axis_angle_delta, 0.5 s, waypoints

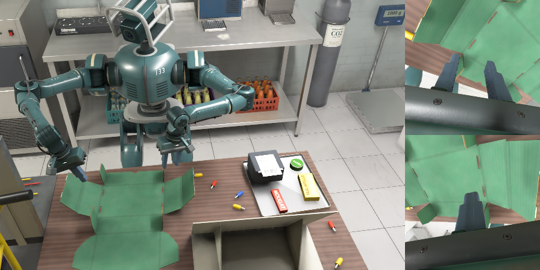R 544 -213 157, 1 35 -94, 0 -94 -35, 0. L 493 95 159, 4 -17 -98, 41 -90 18, 39. Base. Camera 1497 157 1132, -77 4 -64, 6 100 0

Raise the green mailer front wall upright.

right position: 2.0 9.6 -4.8; rotation: 1.00 0.00 0.01 8.6; gripper: 0.0
left position: -4.8 -5.6 -3.5; rotation: 0.11 0.12 0.99 35.2; gripper: 8.0
base: 0.0 0.0 0.0
